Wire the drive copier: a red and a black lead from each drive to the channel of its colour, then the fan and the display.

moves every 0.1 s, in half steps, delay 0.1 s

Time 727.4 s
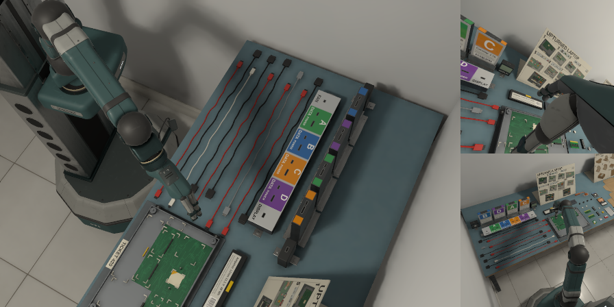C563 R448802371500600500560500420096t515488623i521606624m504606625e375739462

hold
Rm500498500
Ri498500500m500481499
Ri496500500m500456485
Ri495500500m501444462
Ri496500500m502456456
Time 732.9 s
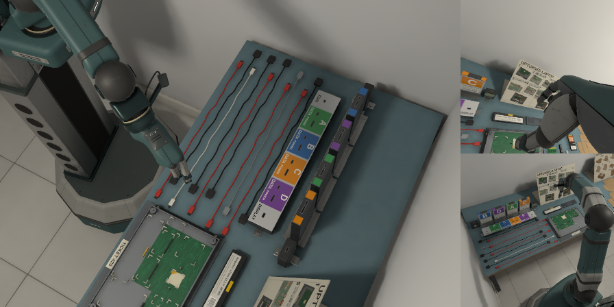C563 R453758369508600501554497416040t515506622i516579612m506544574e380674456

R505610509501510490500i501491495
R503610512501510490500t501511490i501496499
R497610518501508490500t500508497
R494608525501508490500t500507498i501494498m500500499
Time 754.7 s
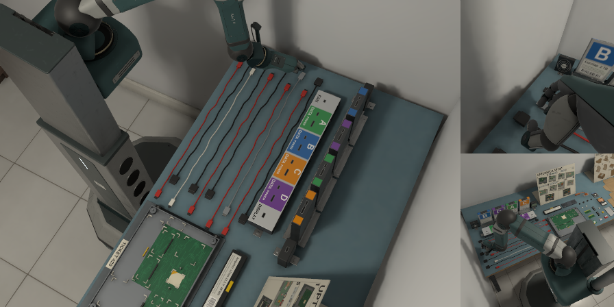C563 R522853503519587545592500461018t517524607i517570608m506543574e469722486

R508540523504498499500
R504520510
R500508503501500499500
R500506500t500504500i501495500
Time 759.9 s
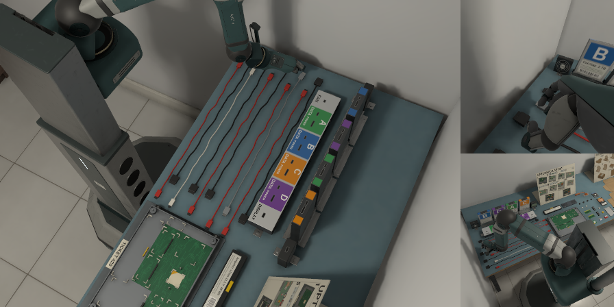C563 R521848501521587544591499459019t517523606i517571608m506544574e468718484

hold
hold
R503500500497498503500
R503498500496498504500
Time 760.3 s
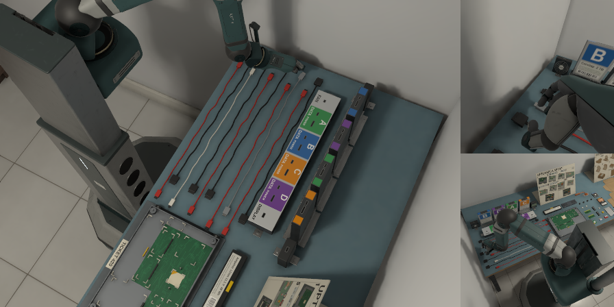C563 R521848500520588544592499460018t517524606i517570608m506544574e468717484

R501498499497498503500
hold
hold
hold
R505528514503500500500
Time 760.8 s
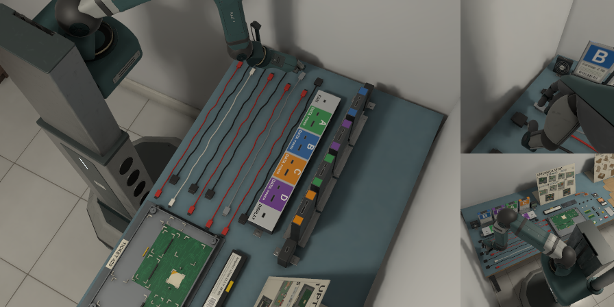C563 R521848500519588543592500461018t517524606i517570608m506544574e467717484

R512552527503498500500
R512556530503498500500
R509540522504498499500
R504520510
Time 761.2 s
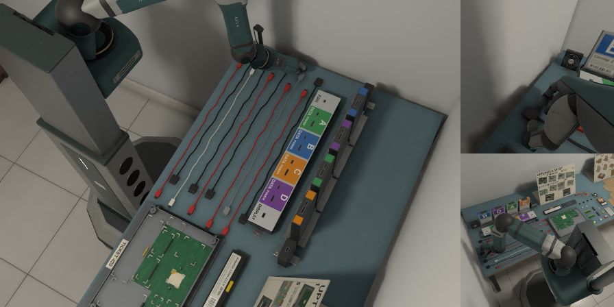C563 R523858506518587545592500462018t517524606i517570608m506544574e470727487

R500506503
R499506501500500500500t500503500i500495500
R500506500t500503501
R500506500
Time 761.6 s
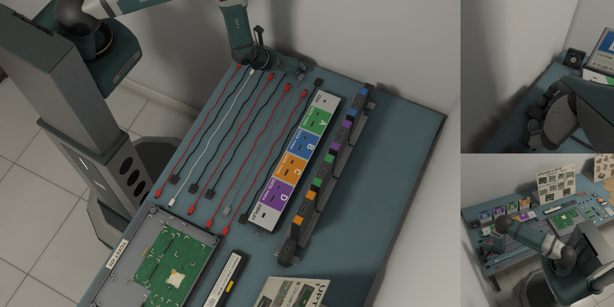C563 R524858506519587546592500462015t517525606i517567607m506544574e470728487

Rt500503501i500496501
Ri500496501
Rt500503500i501495500
Rt500503500i501495500
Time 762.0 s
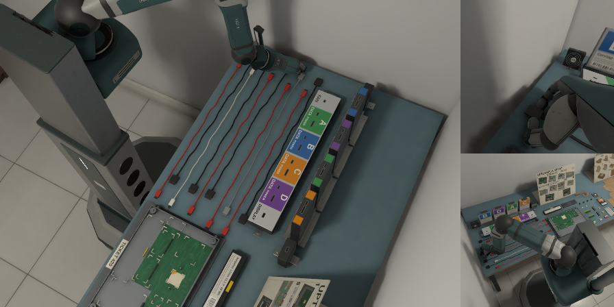C563 R524858506519587546592500462011t518527606i518563608m506544574e470728487

Rt500503499i501497499m500500499
Rt500507498i501494497m500500497
Rt500511496i501491495
Rm500500497
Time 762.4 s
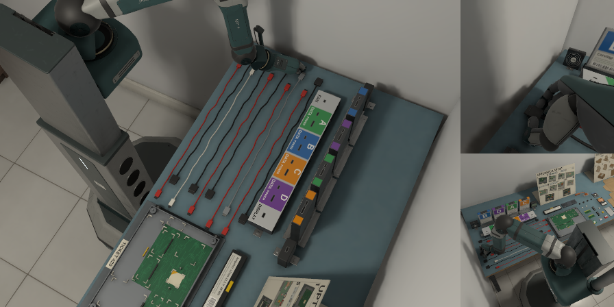C563 R524858506519587546592500462009t518529606i518563607m506544572e470728487

Rt500511496i502488495m500500497
Rm500500497
Rm500500497
hold
Rt500511495m500500497
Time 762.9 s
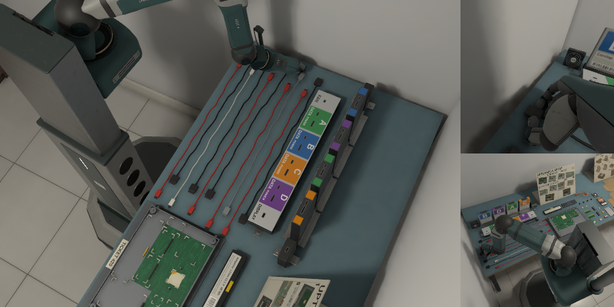C563 R524858506519587546592500462009t519529607i518563608m506544567e470728487

hold
hold
Rm500500497
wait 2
R500490500
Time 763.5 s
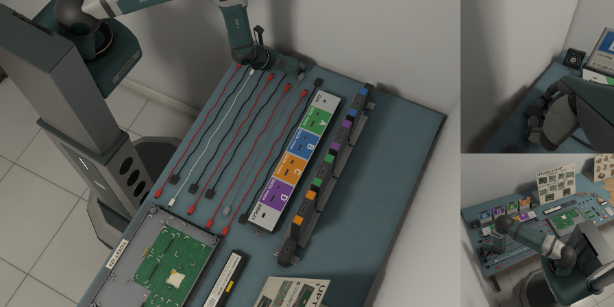C563 R524858506519587546592500462009t519529607i518563608m506544563e470728487

R499474499
R499452496t500509496i501489495m500501499
R500440492500502500500t500505497i501493496
R518438469500506500500t500504498i501494497
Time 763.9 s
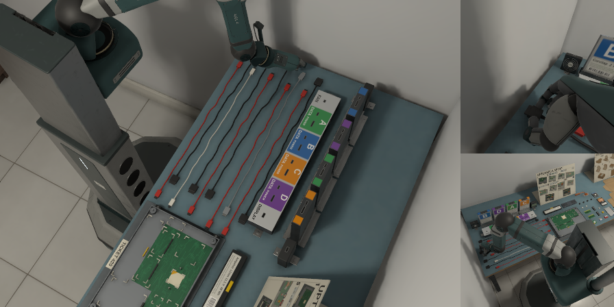C563 R524849505519587545592500461009t518529607i518563608m506545563e468719486

R536444447499510501500
R545454431499514501500
R548462422500516500500
R548466417500516500500
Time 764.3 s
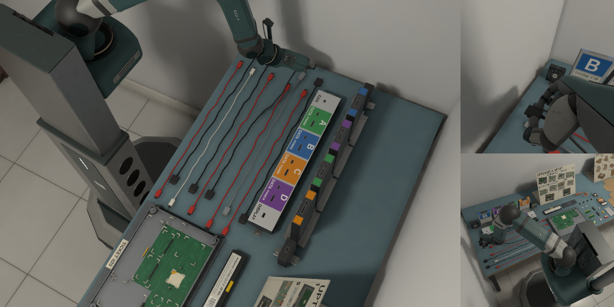C563 R532839492523587543588500452009t518529607i518563608m506545562e466711478

R547468412500516500500
R541470409500516500500
R537468408500516500500
R533466406500516500500
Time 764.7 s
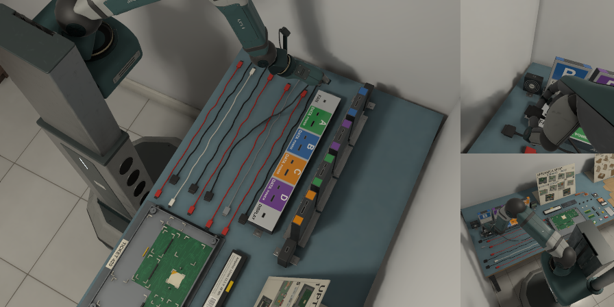C563 R542832473528588540581500442009t518529607i518563608m506545562e465708468

R527468412500514500500
R516480444499510499500
R505494479
R502500496
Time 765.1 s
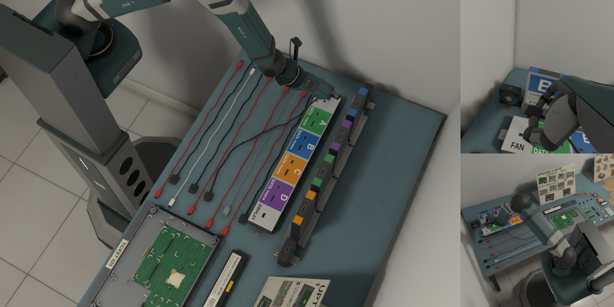C563 R546828461531587537577500436009t518529607i518563608m506545562e463706463

hold
hold
hold
B498500501
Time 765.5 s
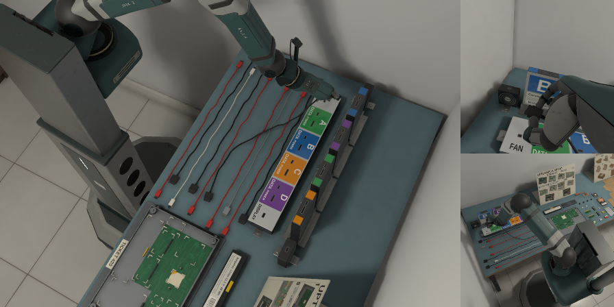C563 R546828461531588537577500436009t518529607i518563608m506545562e463706463

B490500503
B480500506
B469500512
R497498497500500500500 B459499518
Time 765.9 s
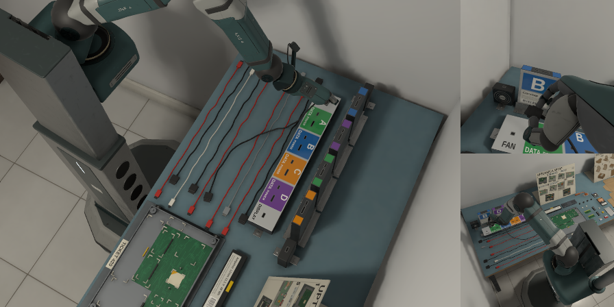C563 R542828455531588537577500436009t518529607i518563608m506545562e459706457

B451498521
R499498501 B444498521
B438498521
B434498522
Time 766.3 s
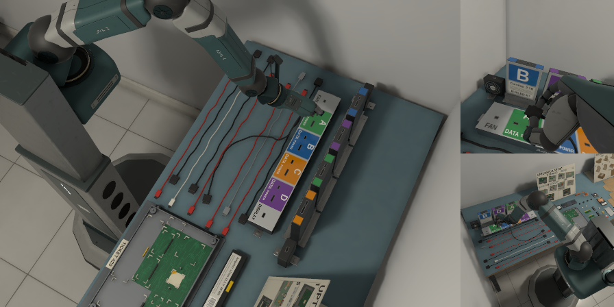C563 R529828445529588539581500441009t518529607i518563608m506545562e447706442

B431498522
B431498521
B432498520
R500500500 B435498519
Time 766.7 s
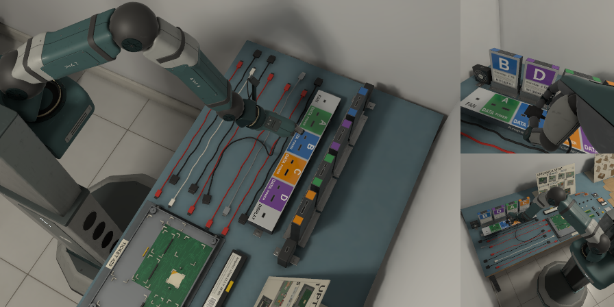C563 R514828430526588541584500446009t518529607i518563608m506545562e432706421

B440498517
B447498515
R501502502 B454498511
B463499508
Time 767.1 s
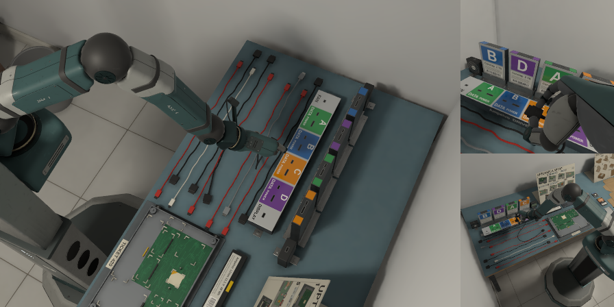C563 R502828417524588542587500451009t518529607i518563608m506545562e421706404

B472499505
B483499503
hold
hold
